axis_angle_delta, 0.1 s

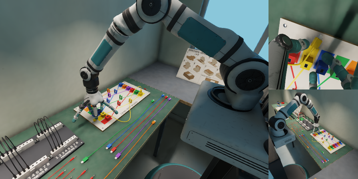R 618 134 817, -10 4 -99, 76 -64 -10, 57, tips 0 -24 146, 112 -36 129, 14 20 147, -35 48 147, -111 -36 129. Base. Camera 162 532 1367, 41 -74 -54, -85 -52 7

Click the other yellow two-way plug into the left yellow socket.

position: 0.0 0.0 0.0; gripper: 6.3; thumb: 0.0 0.0 0.0; index: 0.0 0.0 0.0; middle: 0.0 0.0 0.0; ring: -0.6 0.9 0.0; little: -0.1 0.0 0.0
